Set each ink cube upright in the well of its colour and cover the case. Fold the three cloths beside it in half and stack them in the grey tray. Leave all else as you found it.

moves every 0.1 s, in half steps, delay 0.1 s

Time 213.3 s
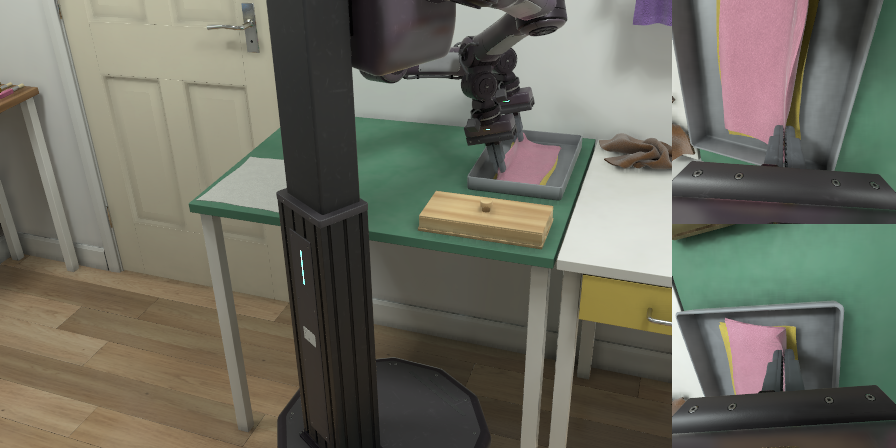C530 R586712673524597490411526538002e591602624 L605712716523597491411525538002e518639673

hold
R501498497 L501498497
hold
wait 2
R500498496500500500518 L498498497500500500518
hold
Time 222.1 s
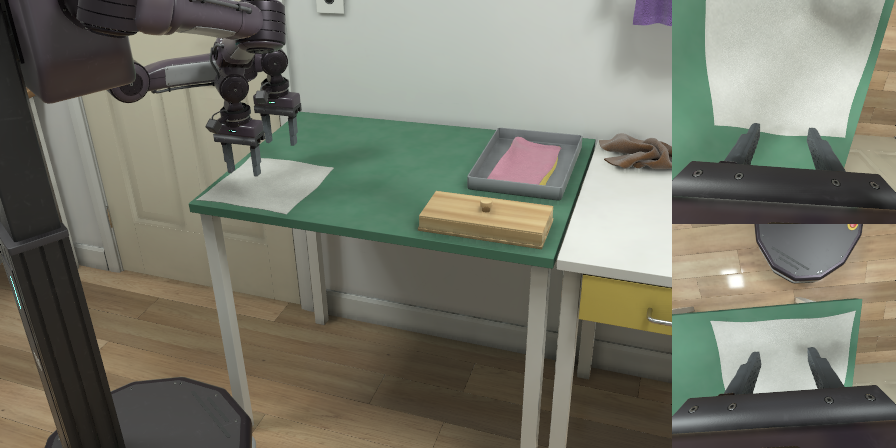C530 R433703668500600500408500539059e458599608 L453703711500600500408500539060e373638670

R498540501500500500500 L500542500
R497532499 L500530500502500499500
R499516498 L501516497
R499502498
hold
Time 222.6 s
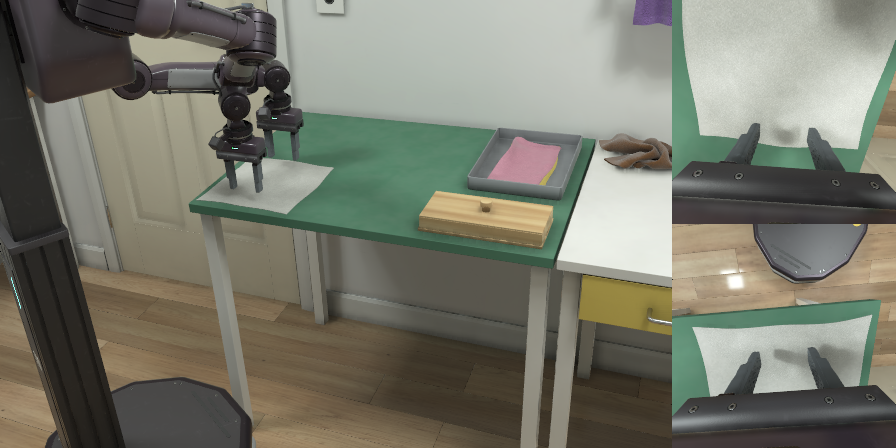C530 R433711669500600500408500539059e454603609 L453712712500600500408500539060e374637672

hold
R501508497 L499506498
R501518497 L499516498
R499522498 L500520500
R501520497 L502520499
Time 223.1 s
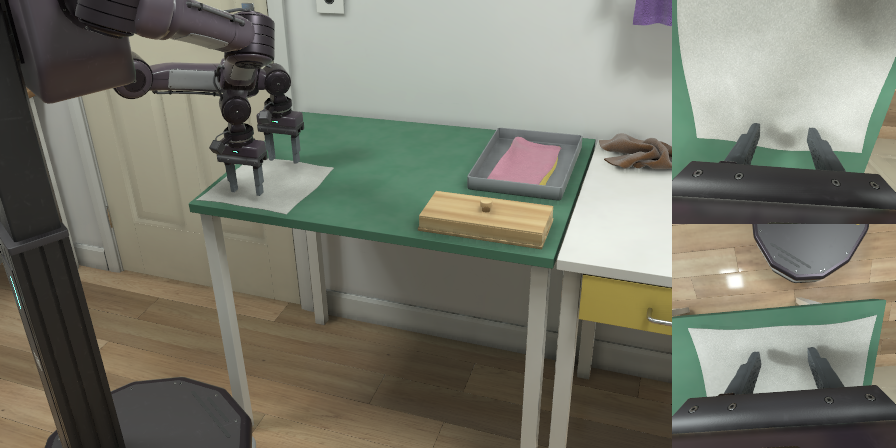C530 R433714669500600500408500539059e453604609 L453714712500600500408500539060e374637672

R501520497500500500500 L501520497
R501518497 L501518497
R499510498 L499510498
R501504497
hold
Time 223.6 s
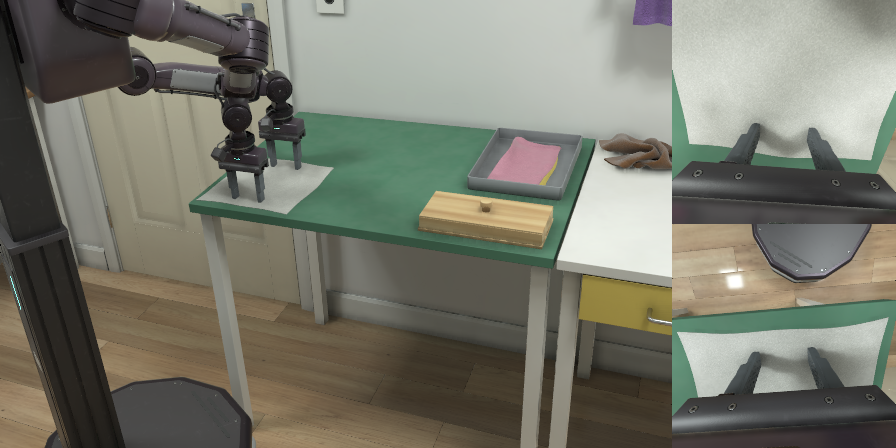C530 R433718669500600500408500539059e450607610 L454718712500600500408500539060e376635673

hold
R501504497500500500497 L498504497498500501496
hold
hold
hold
hold
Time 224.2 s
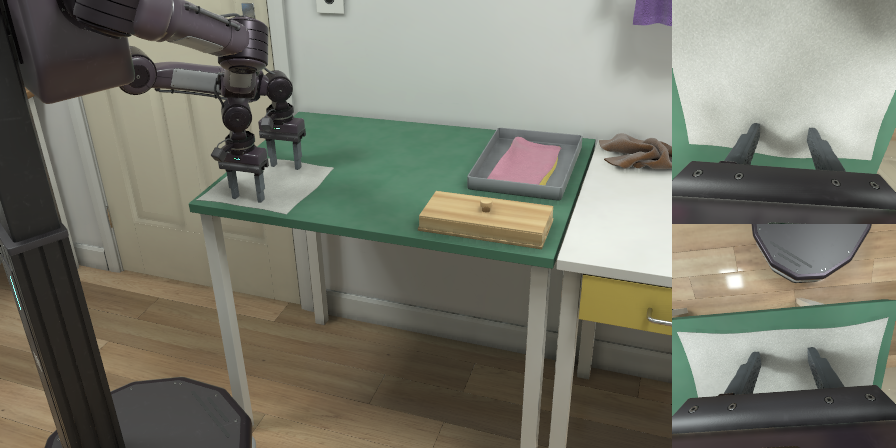C530 R433718669500600500408500539058e450607610 L454718712500600500408500539058e377635674

hold
R501504497500500500494 L498504497500500500495
hold
hold
hold
R501504497500500500495 L496504498500500500495
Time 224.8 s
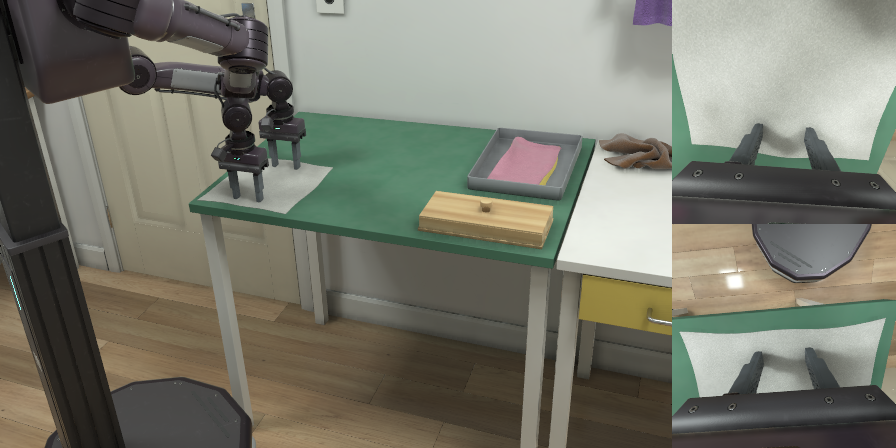C530 R433718669500600500408500539053e450607610 L454718712500600500408500539053e377635674

hold
hold
hold
R501504497500500500495 L496504498500500500495
hold
hold
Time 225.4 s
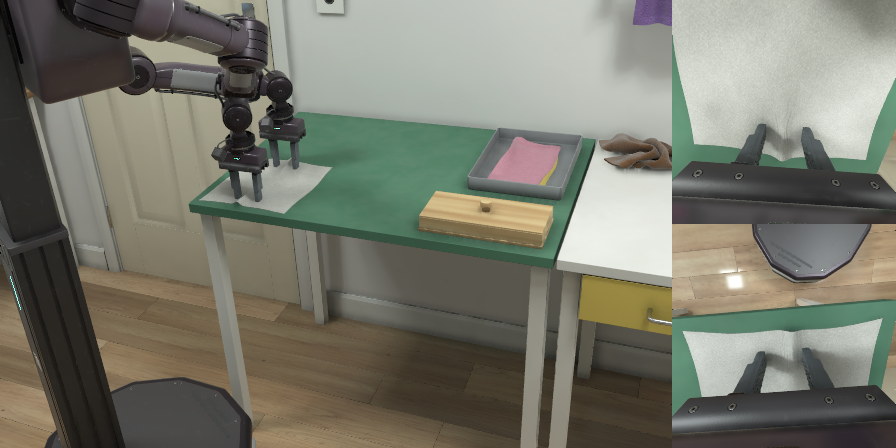C530 R434718669500600500408500539045e450607610 L454718712500600500408500539045e377635673

hold
R501504497500500500495 L498504497500500500496
hold
hold
hold
R500504496500502500494 L498504497498500501495
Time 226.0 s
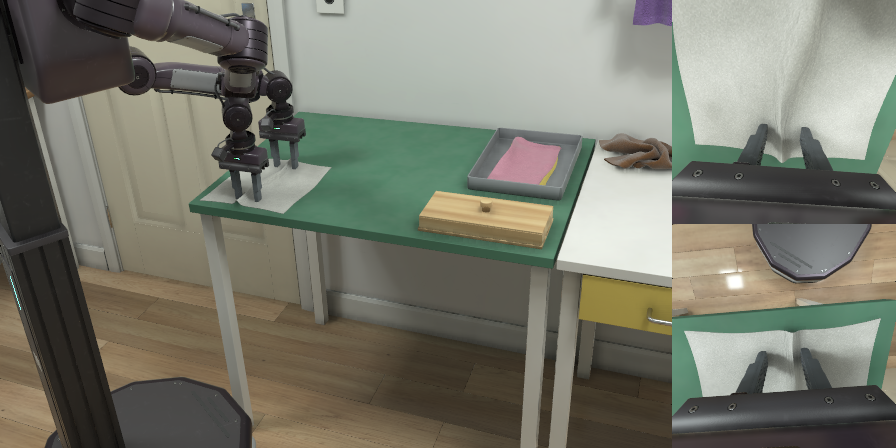C530 R434718669500600500408500539042e450607610 L454718712500600500408500539042e377635673

hold
hold
L496504498500500500497
R500504496500500500495 L496504498500500500495
hold
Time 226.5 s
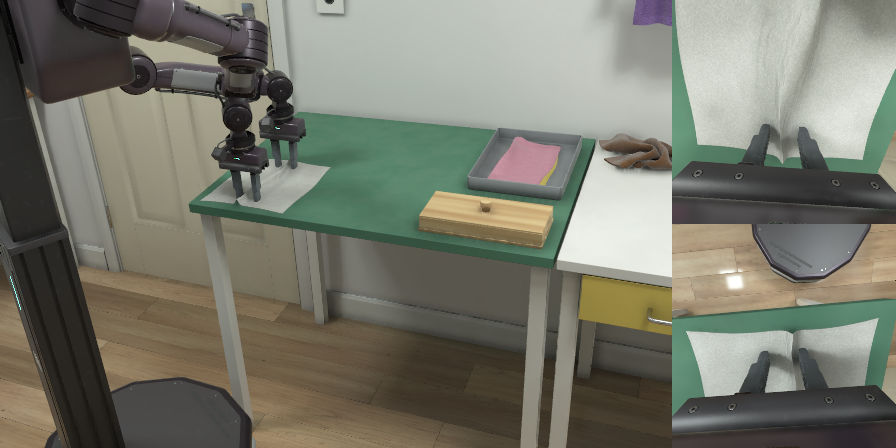C530 R434718669500600500408500539033e450607610 L454718712500600500408500539033e377635674

hold
hold
R500504496500500500495 L498504497500500500495
hold
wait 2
R500504496500500500495 L496504498500500500495
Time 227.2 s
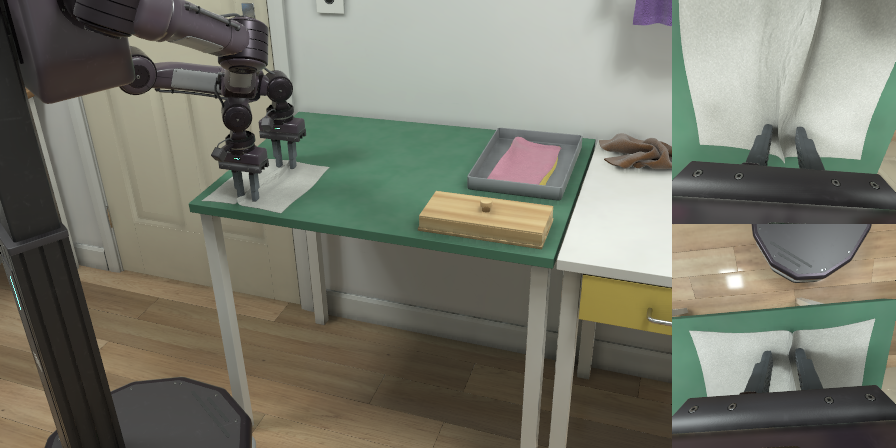C530 R434718669500600500408500539029e450607610 L454718712500600500408500539029e377635674

hold
hold
hold
R500504496500500500495 L496504498500500500495
hold
hold
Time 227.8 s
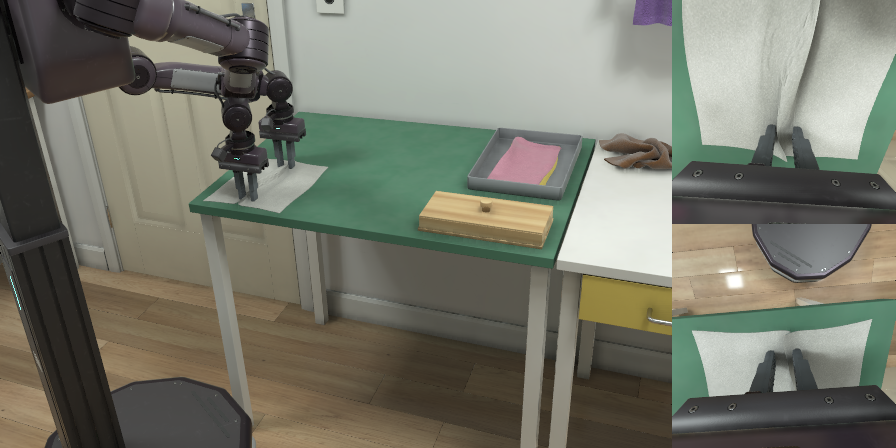C530 R434718669500600500408500539021e450607610 L454718712500600500408500539021e377635673

hold
R500504496498500501495 L497504495500500500495
hold
hold
hold
R500504496500500500494 L498504497498500501495
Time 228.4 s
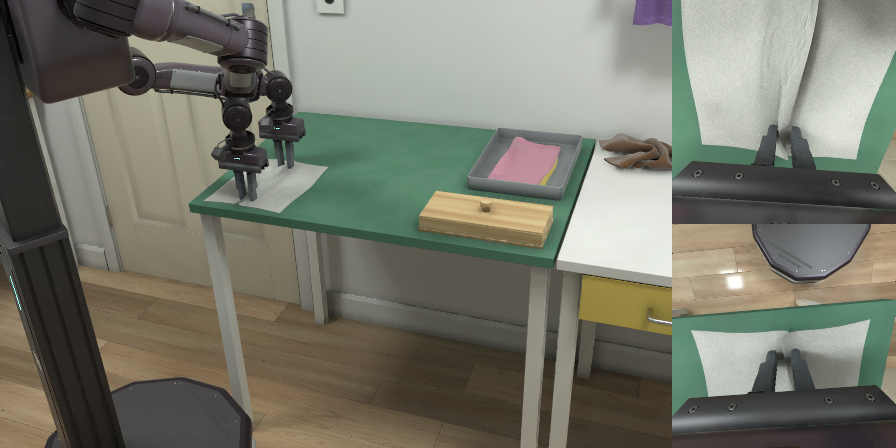C530 R433718669500600500408500539018e450607610 L454718712501600500408500539017e377635673

hold
L498504497500500500500
hold
R503504493500502500493 L498504497500500500494
R503504493500502500493 L498504497500500500494
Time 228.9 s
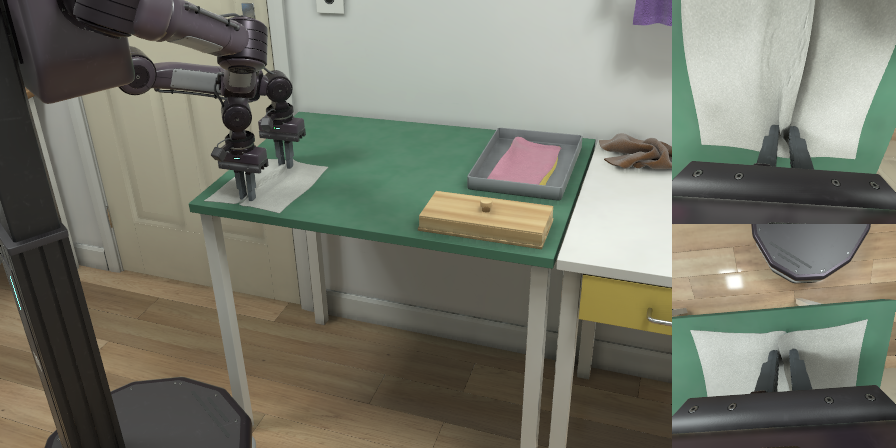C530 R433718670499600500408499539005e450607610 L454718712500600500408500539008e377635674

hold
hold
hold
R506504494499500498490
hold
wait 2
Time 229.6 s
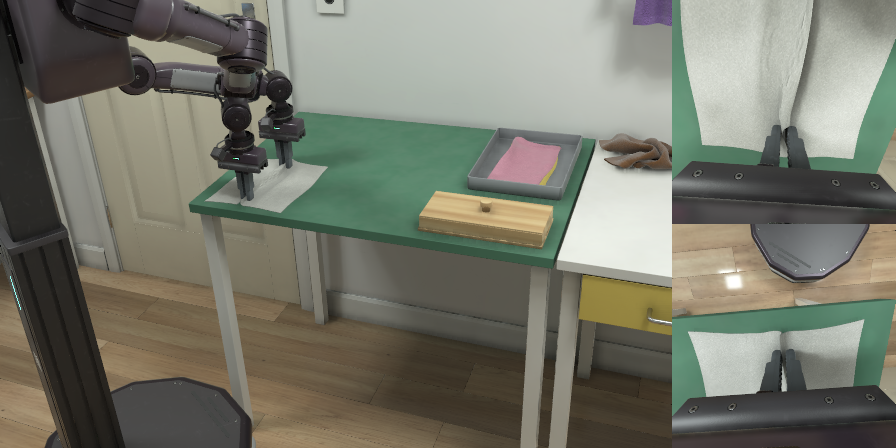C530 R433718670500600500408499539005e450607610 L454718712500600500408500539008e377635674

hold
hold
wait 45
R505494492 L498494497
R505484492e510486501 L497484495
R501474494 L498474497
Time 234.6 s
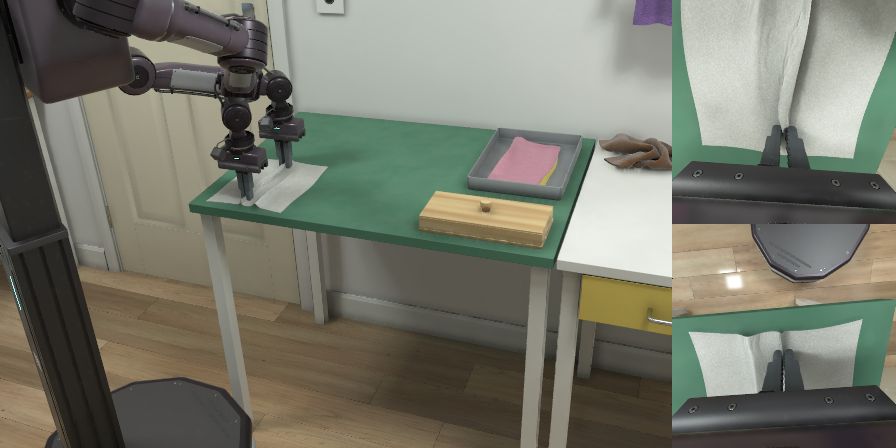C530 R433718669500600500408500539002e451607610 L454718712500600500408500539005e376635673

R498466497 L498464497500500500495
R498460497 L498458497
R498454497 L498456497
R501454497 L498454497
R501456497 L498454497
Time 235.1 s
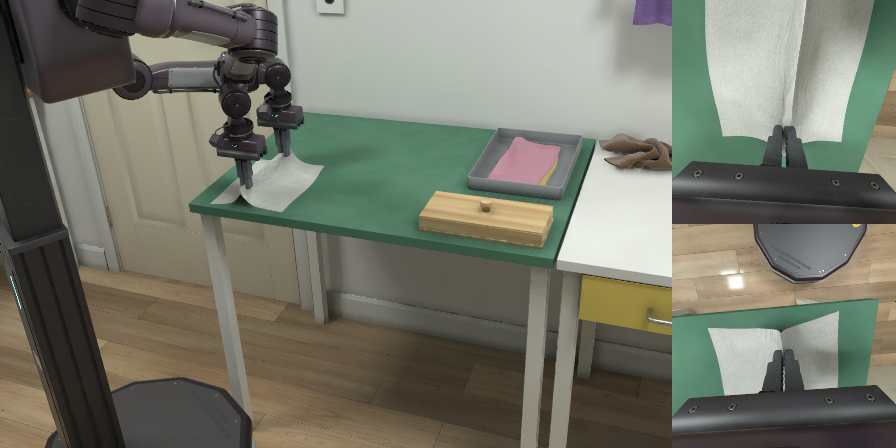C530 R434708669500600500408500539002e456602609 L453709712500600500408500539003e374637671

R500456496 L499456498
R498456497e513474501 L499456498
R498454497 L498454497
R499454498 L498454497
R501456497 L498454497
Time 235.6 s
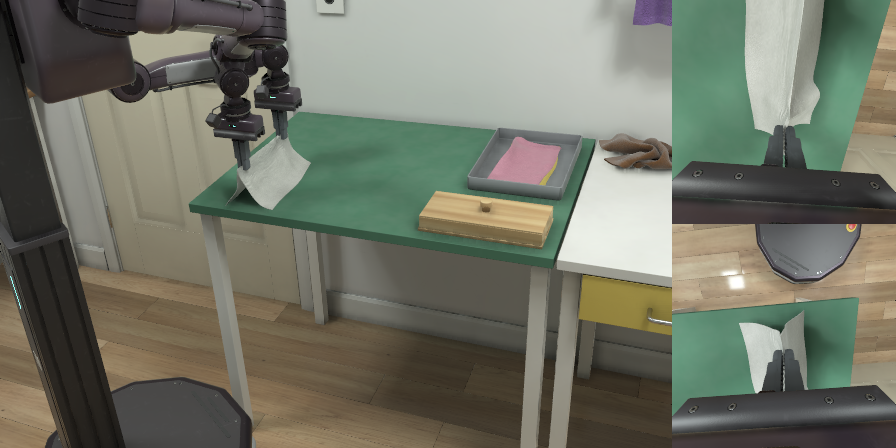C530 R434695669500600500408500539002e461594608 L453695712500600500408500539002e373638669

R500456496 L499454498
R498454497 L499456498
R500456496 L498454497
R501456497 L498454497
R498456497e506466506 L499456498
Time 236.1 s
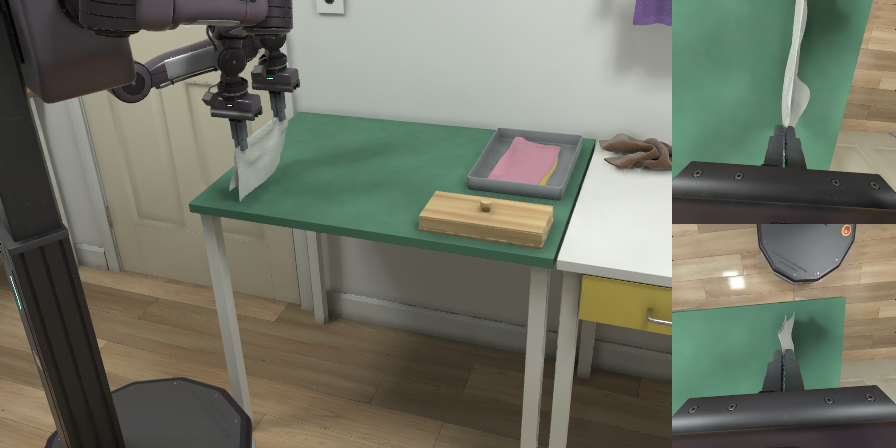C530 R434683668500600500408500539002e464588606 L453683712500600500408500539002e375638667

R499464498e504462507 L501464497
R499476498e501472506 L499474498
R498488497
L498496497
hold
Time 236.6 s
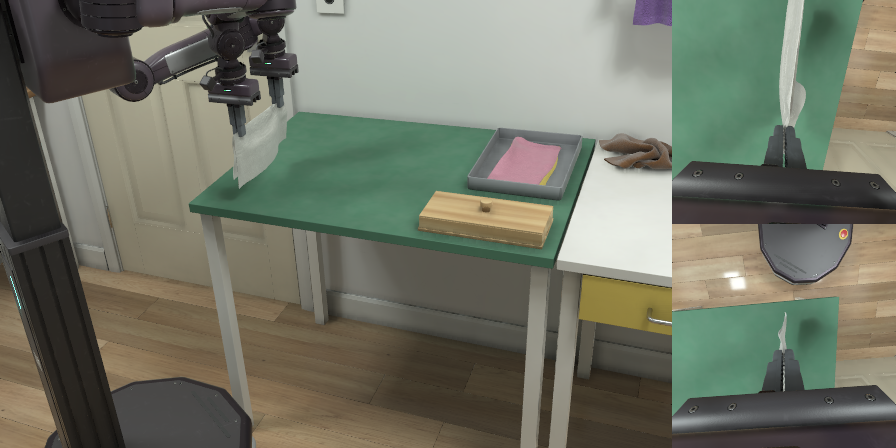C530 R434676669500600500408500539002e465582607 L453676712500600500408500539002e376637667

hold
hold
hold
L499498498
hold
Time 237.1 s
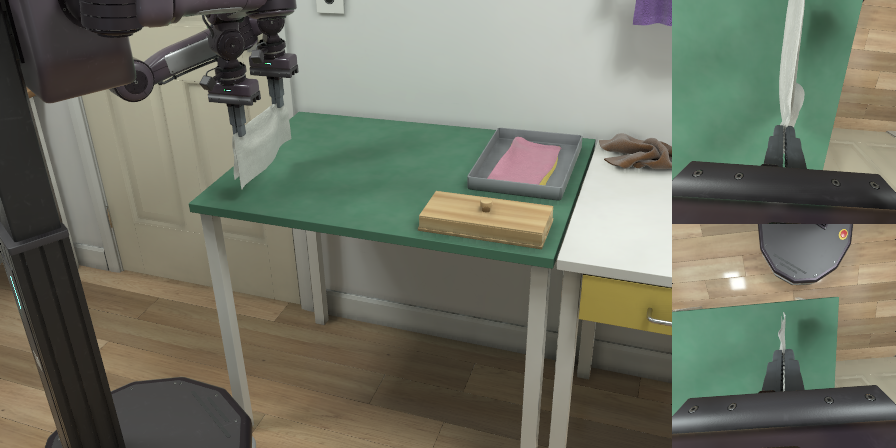C530 R434676669500600500408500539002e465582607 L453676711500600500408500539002e376637667

hold
hold
hold
hold
hold
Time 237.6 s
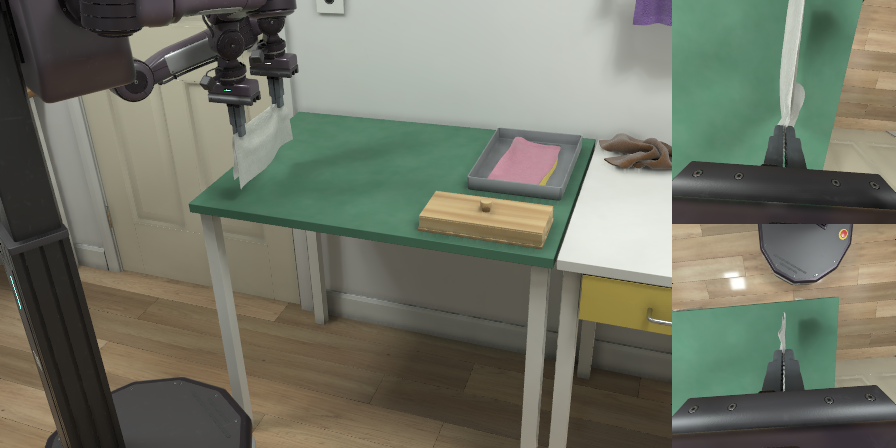C530 R434676669500600500408500539002e465582607 L453676711500600500408500539002e376637667

hold
hold
hold
hold
hold
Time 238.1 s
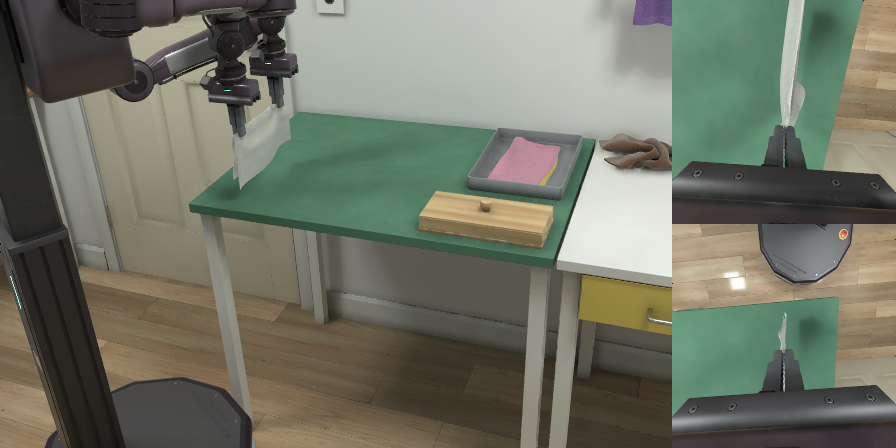C530 R434676669500600500408500539002e465582607 L453676711500600500408500539002e376637667

hold
hold
hold
B501499500
B506494500
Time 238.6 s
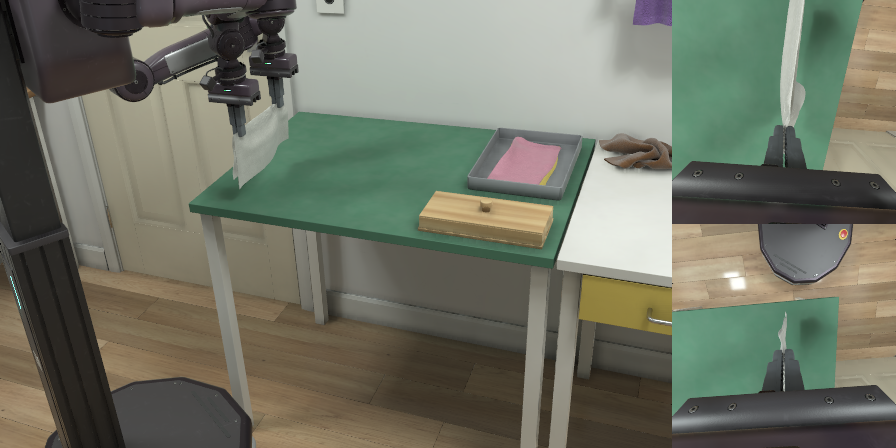C530 R434676669500600500408500539002e465582607 L453676711500600500408500539002e376637667

B514485500
B523475501
B531467501
B537460500
L502500496501500502500 B541457500
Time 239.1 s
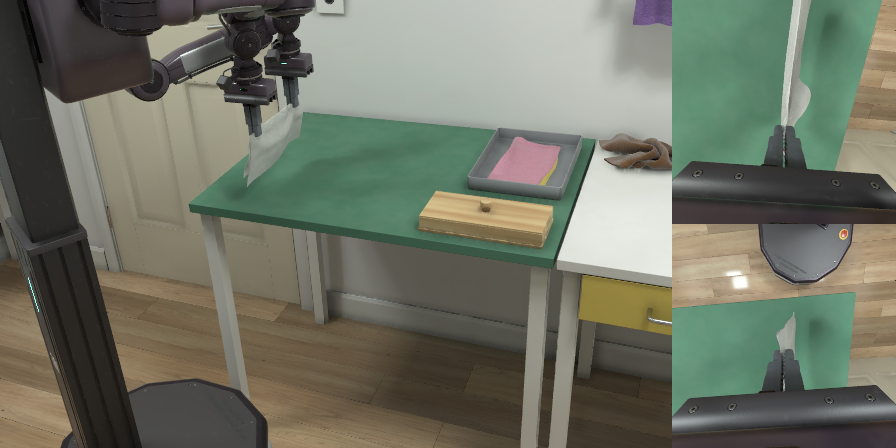C530 R446676666500600500408501539002e478582604 L466676709500600499408500539002e389637664

L496498498 B542456501
B540457501
B536461501
B531467501
B523475500
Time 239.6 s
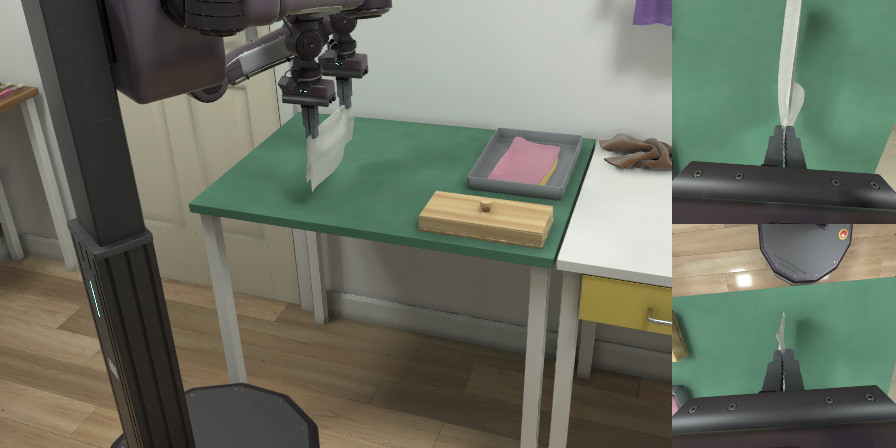C530 R479676659500600500408500539002e510582598 L498676702499600500408499539002e420637657

B514485500
B506494500
hold
hold
hold
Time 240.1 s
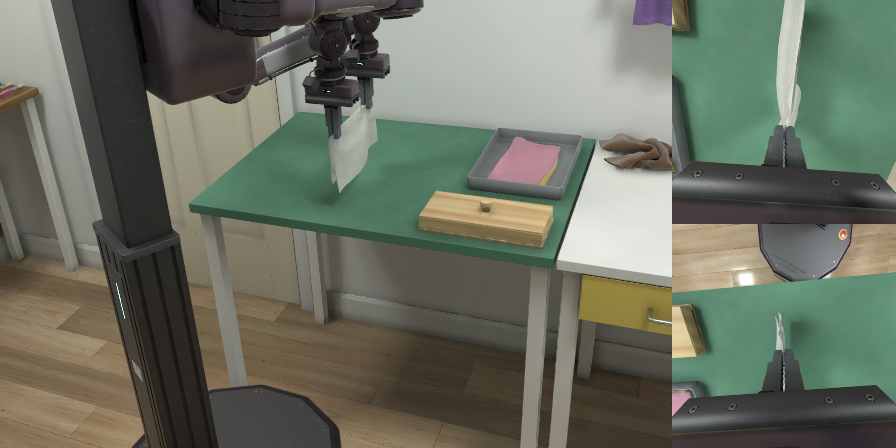C530 R488676657500600500408500539002e520582596 L507676700500600500408500539002e430637655

hold
hold
hold
hold
hold
